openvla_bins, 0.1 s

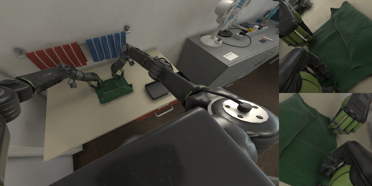R -165 -127 735, -2 54 84, -91 34 -24, 22, tips 15 19 124, 21 56 126, 4 56 125, -13 53 122, -28 58 109. L -306 -49 685, 2 53 85, -87 43 -24, 17, tips 15 -28 125, 21 -59 126, 4 -62 126, -13 -56 122, -28 -61 109. Base. Head -26 57. Camera 1347, 0 -54 -84

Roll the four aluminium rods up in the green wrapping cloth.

127 128 128 128 128 128 11 128 128 128 128 127 128 128 127 128 128 127 128 128 127 128 129 127 128 128 128 128 15 128 127 128 128 130 128 128 130 128 128 130 128 128 129 128 128 128 128 128 128
